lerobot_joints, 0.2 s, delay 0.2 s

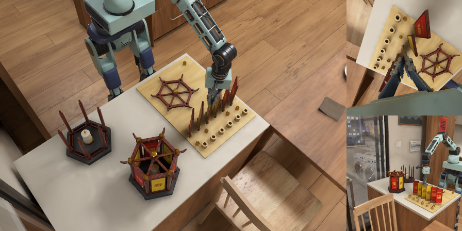R joints 3 54 10 71 -10 56 53, 648 28 164, 0 0 -100, -71 -71 0, 6. Torso joints 436. Base. Camera 1043 -599 1190, -37 37 -85, 66 75 4
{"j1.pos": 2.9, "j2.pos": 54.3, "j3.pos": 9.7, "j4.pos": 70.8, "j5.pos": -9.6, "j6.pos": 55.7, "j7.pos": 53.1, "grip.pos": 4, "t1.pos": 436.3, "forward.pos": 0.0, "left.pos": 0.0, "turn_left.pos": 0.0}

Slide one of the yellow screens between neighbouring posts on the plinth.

{"j1.pos": 2.9, "j2.pos": 53.5, "j3.pos": 9.7, "j4.pos": 70.9, "j5.pos": -9.5, "j6.pos": 56.4, "j7.pos": 53.1, "grip.pos": 0, "t1.pos": 436.4, "forward.pos": 0.0, "left.pos": -0.2, "turn_left.pos": 0.0}
